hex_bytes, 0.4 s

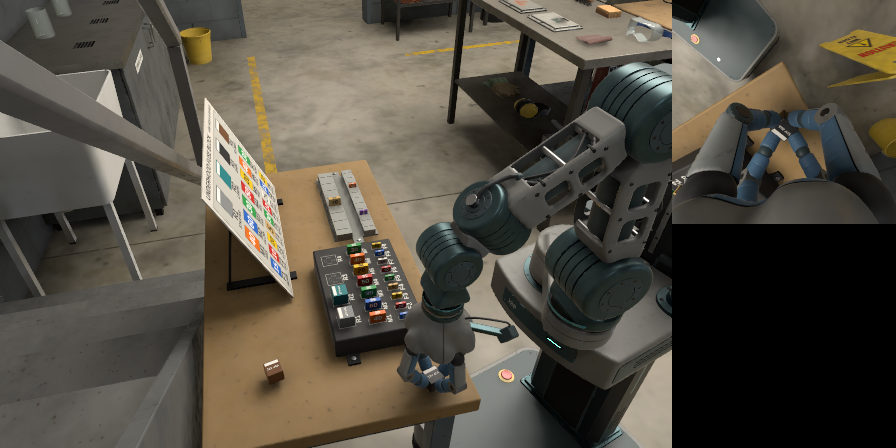R 128 707 488, 0 100 0, -89 0 -45, 21, tips 0 -20 156, 20 0 157, 0 21 157, -20 0 157. Base. Camera 745, -3 62 79, 100 5 0

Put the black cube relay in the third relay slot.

7F680670F800800800F5C800800800800800800800800800800800800800800800
